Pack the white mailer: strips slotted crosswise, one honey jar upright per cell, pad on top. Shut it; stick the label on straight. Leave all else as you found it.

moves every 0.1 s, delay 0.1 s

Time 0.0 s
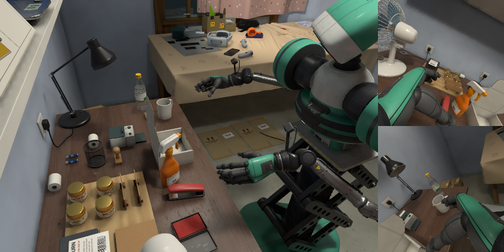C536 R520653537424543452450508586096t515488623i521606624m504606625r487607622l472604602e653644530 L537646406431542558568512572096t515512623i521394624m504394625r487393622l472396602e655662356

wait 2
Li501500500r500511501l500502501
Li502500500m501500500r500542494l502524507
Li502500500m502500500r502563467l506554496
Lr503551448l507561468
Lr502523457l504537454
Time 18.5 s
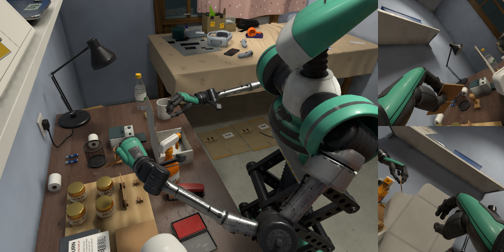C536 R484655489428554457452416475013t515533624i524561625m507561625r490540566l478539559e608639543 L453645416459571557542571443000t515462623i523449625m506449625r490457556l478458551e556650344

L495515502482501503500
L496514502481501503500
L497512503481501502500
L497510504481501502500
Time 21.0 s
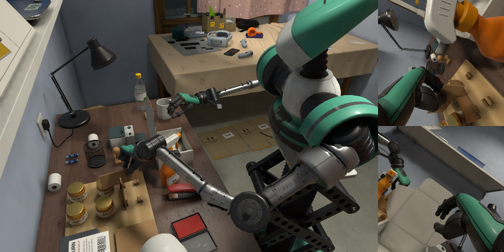C536 R485658492428557460450418472013t515533624i524561625m507561625r490540566l478539559e609637544 L448671419453587484532500405000t514462624i524449625m505449625r490457556l478458551e541638351

L501505501505503502500
L501508500506504502500
L501509500506504502500
L500511500505502502500
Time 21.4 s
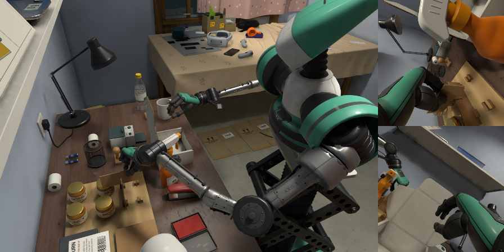C536 R485657492428557460450418472013t515533624i524561625m507561625r490540566l478539559e609637544 L448673420451587492527507404000t514462624i524449625m505449625r490457556l478458551e543640350

L500514500
L500518500
L500521500
L501524500
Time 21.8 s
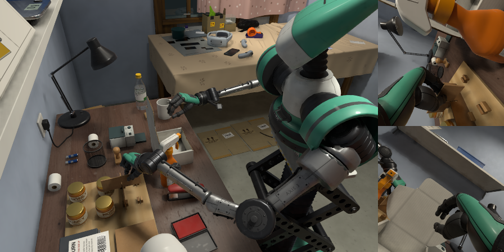C536 R485657492428557460450418472013t515533624i524561625m507561625r490540566l478539559e609637544 L448680420449586496526511404000t514462624i524449625m505449625r490457556l478458551e545642350

L501524500
L501520500
L500515500
L500508500
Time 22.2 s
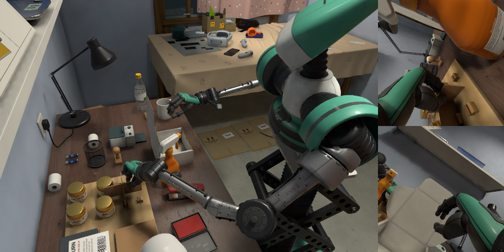C536 R485658492428557460450418472013t515533624i524561625m507561625r490540566l478539559e609637544 L448689420449586496526511404000t514462624i524449625m505449625r490457556l478458551e546645351

hold
hold
Li497508496m500508495
Lt501488496i498506498m500506497
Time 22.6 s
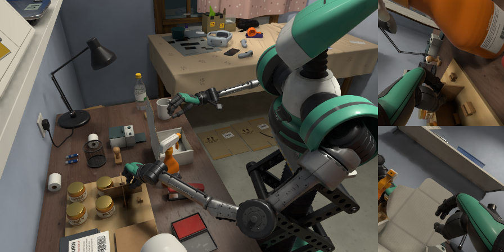C536 R485658492428557460450418472013t515533624i524561625m507561625r490540566l478539559e609637544 L448690420449586496526511404000t514462624i524449625m505449625r490457556l478458551e547646352

Lt500496499i499502499m500502499
Lt500501500i501500500m500499500
Lt500501500i500499500m500499500
Lt500502500i500498500m500498500
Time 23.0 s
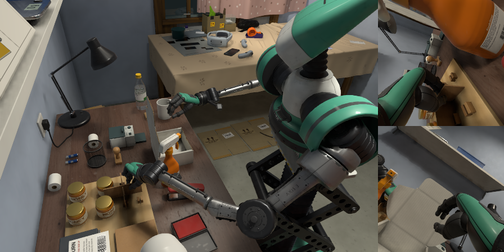C536 R485657492428557460450418472013t515533624i524561625m507561625r490540566l478539559e609637544 L448690420449586496526511404001t514464624i524449625m505448625r490457556l478458551e547646352

Lt500502500i500497500m500498500
Lt501505500i500493500m500493500r500501501l500501501
Lt501506500i500490500m500491500r500503503l501502504
Lt501503500m501493500r500502506l500501503
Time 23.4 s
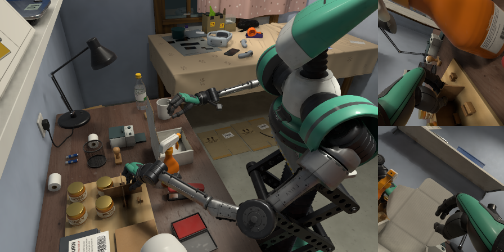C536 R485658492428557460450418472013t515533624i524561625m507561625r490540566l478539559e609637544 L448690420449586496526511404009t514468624i524444625m505443625r490458556l478458552e547646352

Lm501496500r500501504l501502505
L501498500r500500503l500500503
L505492501r500500502l500500503
L508484500r500500502l500500502
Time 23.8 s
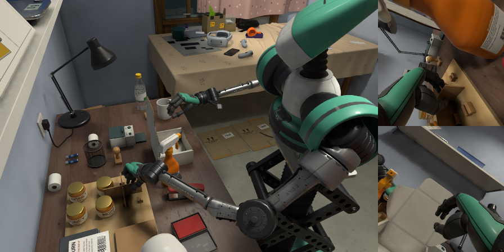C536 R485658492428557460450418472013t515533624i524561625m507561625r490540566l478539559e609637544 L449690420449586496526511404017t515470624i524437625m506437625r490460562l478460557e547646352

L508476496502496497500r500500502
L506471492505491495500r500500502
L499474487507487493500r500500502l501500501
L494481485507485492500r500500502
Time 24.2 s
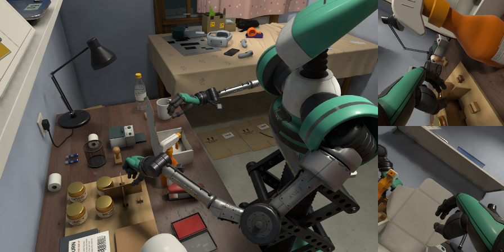C536 R485657492428557460450418472013t515533624i524561625m507561625r490540566l478539559e609637544 L452679418454589496535514407017t515470624i524437625m506437625r490460564l478460558e548645348

L491486485508484492500
L490488486508484492500l500501501
L491489487507484492500
L492490489507484493500
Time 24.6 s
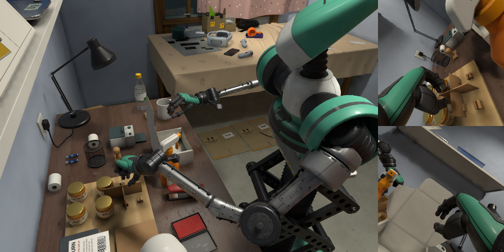C536 R485658492428557460450418472013t515533624i524561625m507561625r490540566l478539559e609637544 L448674411466594497557518420017t515470624i524437625m506437625r490460566l479461560e547644347

L494492492507484494500
L495494493506484494500
L496495494506484493500
L497496496505483493500
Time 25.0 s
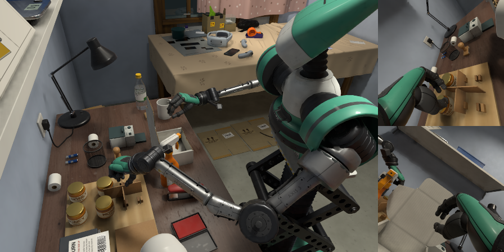C536 R485657492428557460450418472013t515533624i524561625m507561625r490540566l478539559e609637544 L446671408476597500576519438017t515470624i524437625m506437625r490460566l478461560e546644349

L498498498505483494500
L498499499505483495500
L499500500505483495500e498500507
L500500501504482495500
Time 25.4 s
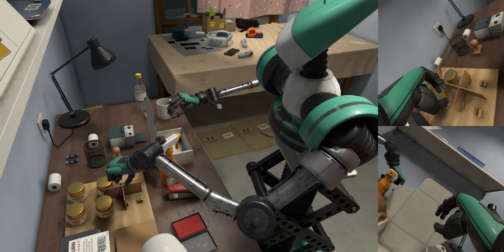C536 R485658492428557460450418472013t515533624i524561625m507561625r490540566l478539559e609637544 L445670407485599503591515460017t515470624i524437625m506437625r490460566l478461560e545644352

L500501500504482495500
L499503501504482495500
L498503501503482495500
L498503501503482496500
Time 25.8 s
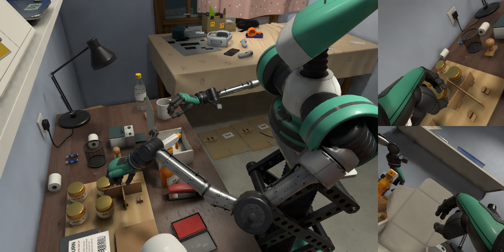C536 R485658492428557460450418472013t515533624i524561625m507561625r490540566l478539559e609637544 L445671407491599506599510487017t515470624i524437625m506437625r490460566l478461560e544645356

L499504500503482496500
L499505501503482496500
L498505501502483497500
L498505501502484497500
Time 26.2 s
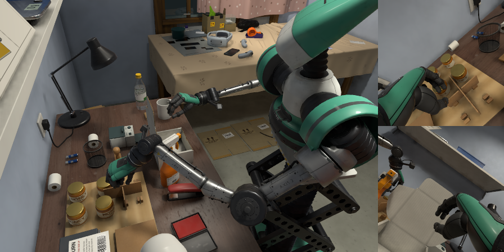C536 R485657492428557460450418472013t515533624i524561625m507561625r490540566l478539559e609637544 L445673408495599509599504514017t515470624i524437625m506437625r490460566l478461560e543645362

L499505501501487497500
L499503501501491498500
hold
L500500500500499500500
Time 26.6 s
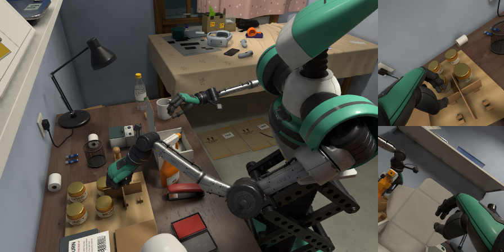C536 R485658492428557460450418472013t515533624i524561625m507561625r490540566l478539559e609637544 L444675408497599510595500530017t515470624i524437625m506437625r490460566l478461560e541644367

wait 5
L500500499
hold
hold
hold
L499509502
L498519503
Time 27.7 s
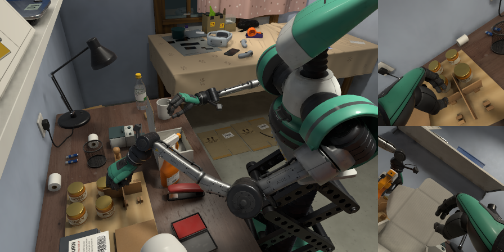C536 R485658492428557460450418472013t515533624i524561625m507561625r490540566l478539559e609637544 L444675408497599510595500530017t515470624i524437625m506437625r490460566l478461560e541644367

L497526505500501500500
L497528504
L498525503
L499518502
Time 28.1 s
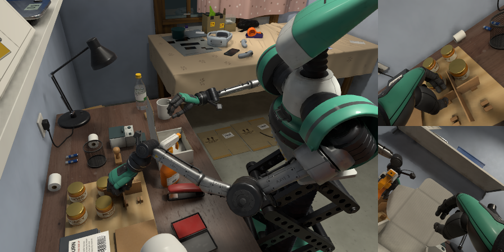C536 R485658492428557460450418472013t515533624i524561625m507561625r490540566l478539559e609637544 L443685409497599510596500529017t515470624i524437625m506437625r490460566l478461560e542645370

L500509501
hold
L500500500
hold
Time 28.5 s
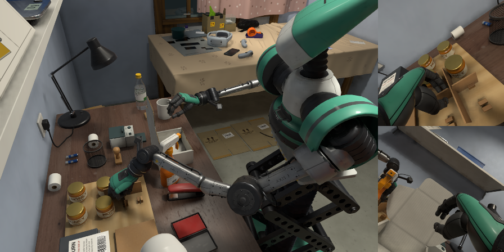C536 R485657492428557460450418472013t515533624i524561625m507561625r490540566l478539559e609637544 L442690410497599510596500530017t515470624i524437625m506437625r490460566l478461560e543646371

Lt500498500i500503500m500503500
Lt500496500i500505500m500505500
Lt500496500i500505500
Lt500496500i500506500m500505500
Lt500496500i500506500m500505500
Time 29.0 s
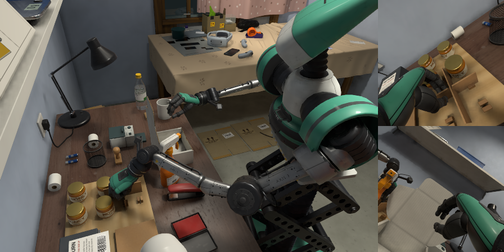C536 R485658492428557460450418472013t515533624i524561625m507561625r490540566l478539559e609637544 L442690410497599510596500530009t515466624i524442626m506442625r490460566l478461560e543646371

Lt500496500i499506500m500505500
Lt500496500i499505500m500505500
Lt500496500i500502500
Lt501491497i499506498m500504498r500500499l501500499
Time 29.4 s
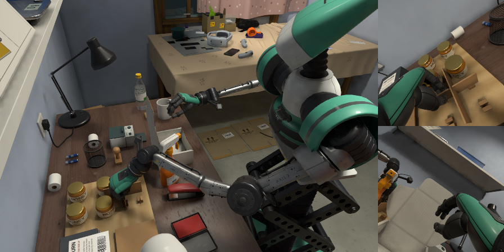C536 R485657492428557460450418472013t515533624i524561625m507561625r490540566l478539559e609637544 L442690410497599510596500530001t515463625i524447626m506447626r490460566l478461560e543646371

Lt502481492i497511495m499508495r500500497l501500497
Lt503473487i496513493m499512492
Lt503473487r500500497l501500497
L501498500t504472487i496515493m500512493r500500497l501499497
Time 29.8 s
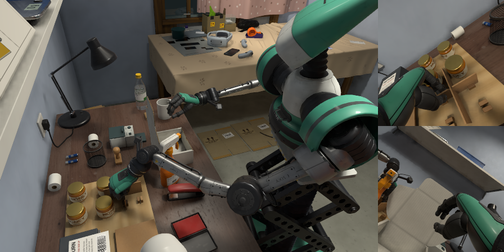C536 R485658492428557460450418472013t515533624i524561625m507561625r490540566l478539559e609637544 L442690410497599510596500530000t515461624i523449626m505448625r490460563l479461557e543646371

L501491500
L500481500t504474488m499513493r500500497l500500498
L500467500i502516493m497512494r500499497l500500498e494492494
L501456500500501500500e492489492
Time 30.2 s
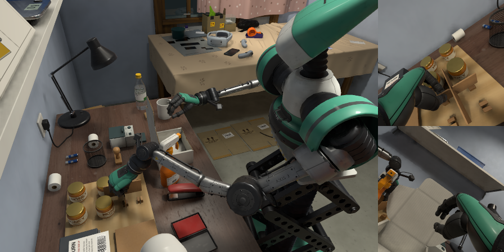C536 R485658492428557460450418472013t515533624i524561625m507561625r490540566l478539559e609637544 L442685410497599510596500529000t516461624i517449625m504449624r490460560l479461554e542646370

L505449498500506500500t502473487i502517492m502509495r500499498l500499498
L510446497500510500500t500473487i502518492m503506497r500499498
L514445496500513500500e493485476
L516445496500514499500t496472487i496513494m501510494r499499499l500499499e492482475
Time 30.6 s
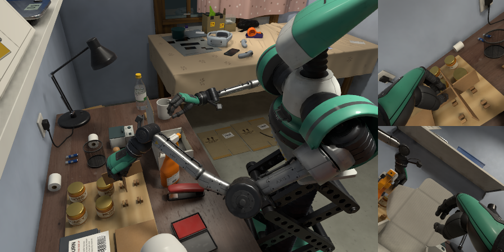C536 R485658492428557460450418472013t515533624i524561625m507561625r490540566l478539559e609637544 L445663410497599510598501520000t519461624i525450625m505449625r490459557l479460552e540642366

L517446496500512499500i495511495m499512493r499499499e493483483
L517447497500508499500e493484491
L517448497
L516452498
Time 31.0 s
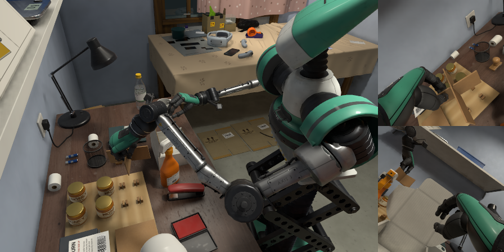C536 R485657492428557460450418472013t515533624i524561625m507561625r490540566l478539559e609637544 L453641408499599510600501505000t519461624i525449626m509449625r490458556l478459551e537635358

L514462499
L510474499t495473487i496513495m497511494r500499499
L505487499
L501495499500501500500
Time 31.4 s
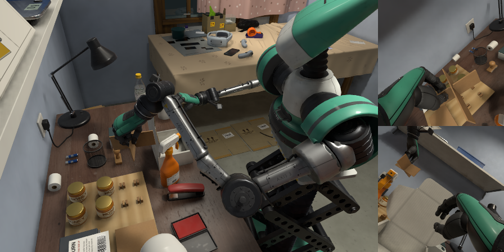C536 R485658492428557460450418472013t515533624i524561625m507561625r490540566l478539559e609637544 L458627407499599510600500505000t519461624i525449626m509449625r490458556l478459551e534629358

hold
hold
R501499500 L500499500
R501494500e501496500 L501493500e501496503
R500485500e500488500 L501484500t494473487i496512495e504489507
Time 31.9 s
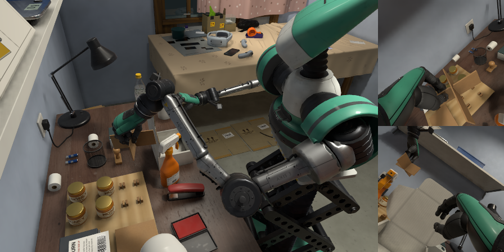C536 R485657492428557460450418472013t515533624i524561625m507561625r490540566l478539559e609637544 L458626407499599510600500504000t519461624i525449626m509449625r490457556l478459551e534629358

R500476500e499479502 L501476500e506481510
R501472500500500501500e499475503 L502472501e506477511
R501473500e500475503 L501474500e505478510
R500478500e499477502 L500479500e505480508
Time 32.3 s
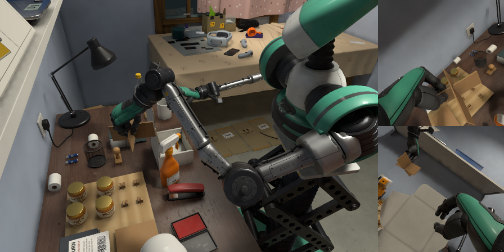C536 R485648492428557460451418472013t515533624i524561625m507561625r490540566l478539559e609629545 L458617407499599510600500504000t519461624i525449626m509449625r490457556l478459551e535621361

R500482500500500499500e499479502 L499482500e506481507
R500484500e499480501 L499485500e506483507
R500489500e499483499 L499490500e507487507
Re499491499 Lt493473487i496511495e505495506
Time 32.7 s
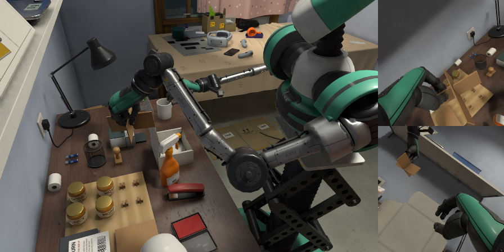C536 R485640492428557460450418472013t515533624i524561625m507561625r490540566l478539559e609620546 L458608407499599510600500504000t519461624i525449626m508449625r490457556l478459551e537613365

L500501500
hold
R499499500
hold
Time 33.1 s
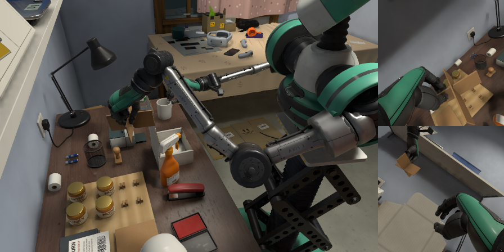C536 R485639492428557460450418472013t515533624i524561625m507561625r490540566l478539559e608617546 L458608407499599510600500504000t518461624i525449626m508449625r490457556l478459551e539612366

B500500498
B501498490
B503496477
Lt492473487i496510496 B504494464
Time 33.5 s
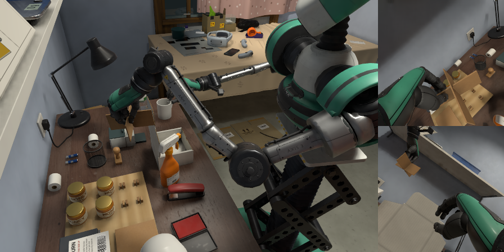C536 R486639493428557461450418473013t515533624i524561625m507561625r490540566l478539559e609618546 L458607409499599510600500503000t518461624i525449626m508449625r490457556l478459551e538612367

B505493451
B506491441
B507489433
B508488427
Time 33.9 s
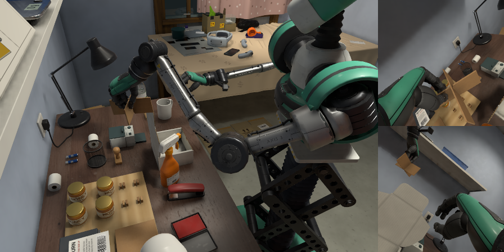C536 R493639512423557471447418480013t515533624i524561625m507561625r490540566l478539559e623617547 L454608432501599510599500490000t518461624i525449626m508449625r490457556l478459551e528612380

B508488424
B508487424
B508487426
B507489431
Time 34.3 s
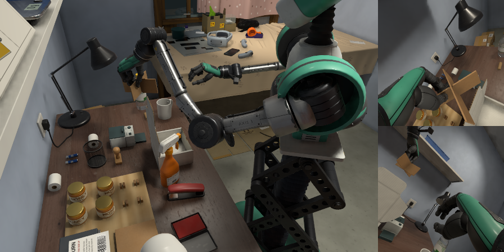C536 R510639540419557489443418492013t515533624i524561625m507561625r490540566l478539559e645617546 L454608471503599510595500468000t518461624i525449626m508449625r490457556l478459551e515612404

B506491438
B506492448
B505493460
B503495474
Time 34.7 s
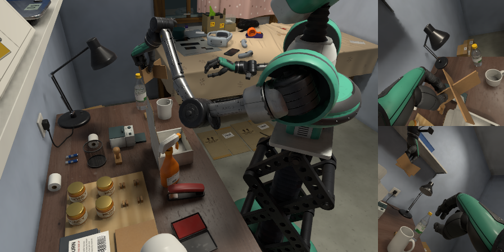C536 R529639560418557504443418503013t515533624i524561625m507561625r490540566l478539559e662617541 L462607502505600509587500451000t518461624i525449626m508449625r490457556l478459551e509612425

B501498487
hold
hold
hold
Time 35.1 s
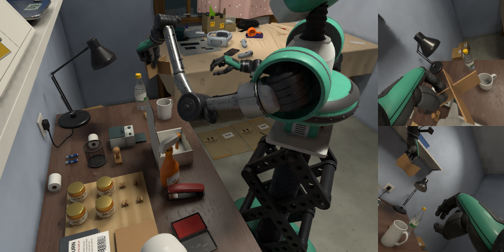C536 R535639565418557508443418505013t515533624i524561625m507561625r490540566l478539559e667617539 L465608511505600508585500447000t518461624i525449626m508449625r490457556l478459551e508612431

hold
L500500501500500499500
hold
hold
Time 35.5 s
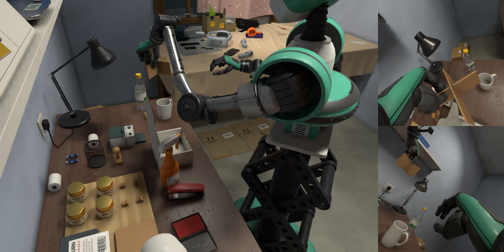C536 R535639565418557508443418505013t515533624i524561625m507561625r490540566l478539559e667617539 L464608511506599509585500447000t518461624i525449626m508449625r490457556l478459551e508612431

L504507498500498500500e499504493
L509516497500496501500e498508485
L514528495500493502500e500516480
L518536493500490502500e507523481
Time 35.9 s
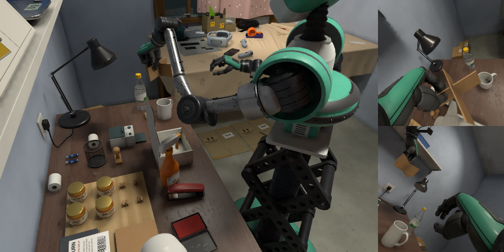C536 R535639565418557508443418505013t515533624i524561625m507561625r490540566l478539559e667617539 L466611510505599509586500450000t517461624i525449626m508449625r490457556l478459551e508613428

L520543490500488501500t491473487
L520544489500487502500
L519547486500486502500
L516546484499485502500t498474487m496513492
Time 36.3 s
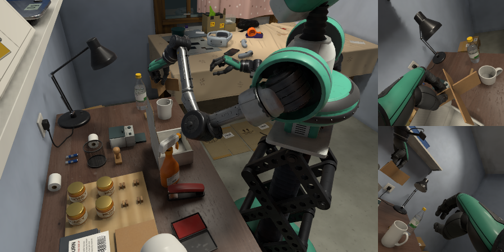C536 R535639565418557508443418505013t515533624i524561625m507561625r490540566l478539559e667617539 L474628506501600510593503465000t512460624i525449626m509448625r490457556l478459551e512624420

L513545480499484502500t510480492i499504498m495520488
L512544478500484502500t517486495i498505497m495516491
L512541475500483501500e516518480
L512536472499482501500
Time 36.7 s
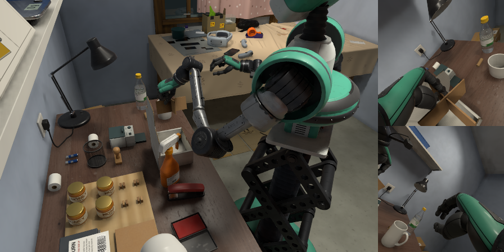C536 R535639565418557508443418505013t515533624i524561625m507561625r490540566l478539559e667617539 L480648498495599510599506487000t500449618i522458622m509446627r490457556l478459551e521635412

L514529468499482502500
L515522466499483502500
L514518464499484502500
L512516465499485502500
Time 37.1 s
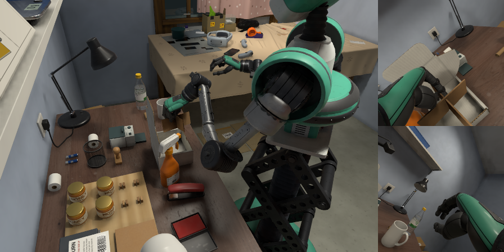C536 R535639565418557508443418505013t515533624i524561625m507561625r490540566l478539559e667617539 L486660485491599508599508513000t501448618i521459621m510446627r490457556l478459551e528641404

L506515474500490501500
L500514484
L498509493
hold
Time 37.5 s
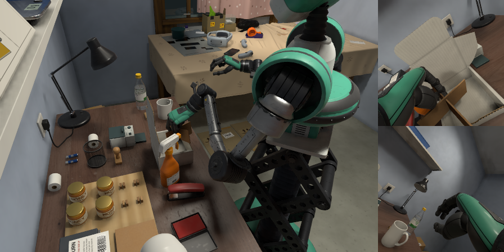C536 R535639565418557508443418505013t515533624i524561625m507561625r490540566l478539559e667617539 L488667474488599507596510527000t501448618i521459621m510446627r490457556l478459551e533644396

L500500501499500500500
hold
hold
Lt516488496i500502499m495515492
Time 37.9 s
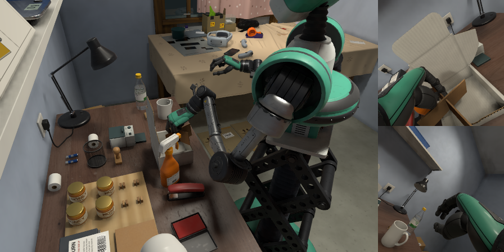C536 R535639565418557508443418505013t515533624i524561625m507561625r490540566l478539559e667617539 L488668473488599506596510527000t501448618i521459621m510446627r490457556l478459551e533644395

Lt516492498i500500501m496513493
Lt516495500i500499501m497512494
Lt517496501i499502499m500511494
Lt515498502m498510495
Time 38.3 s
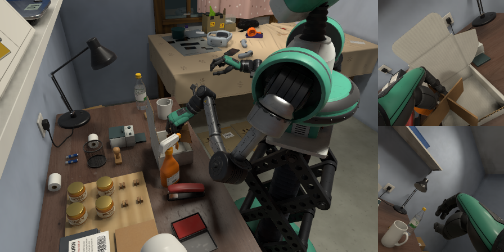C536 R535639565418557508443418505013t515533624i524561625m507561625r490540566l478539559e667617539 L488668473488599505596510527000t500450618i522456623m508445627r490457556l478459551e533644395

Li501499500m499509495
Lm499510496
Lt516497502
hold
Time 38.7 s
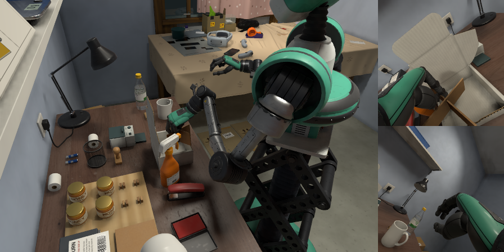C536 R535639565418557508443418505013t515533624i524561625m507561625r490540566l478539559e667617539 L488668473488599506596510527000t499452619i521459622m508446627r490457556l478459551e533644395

hold
Lm498510495
hold
L499500500
L492499503
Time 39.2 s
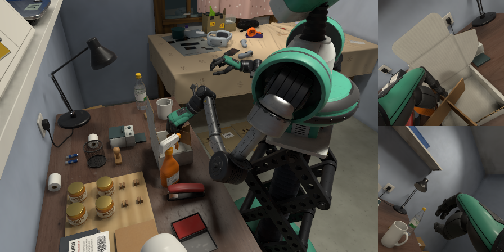C536 R535639565418557508443418505013t515533624i524561625m507561625r490540566l478539559e667617539 L488668473488599506596510527000t500452620i522459622m508446628r490457556l478459551e533644395

L485498508e491496508
L480499511e489495512
L480502511e492496512
L487513507e498499506
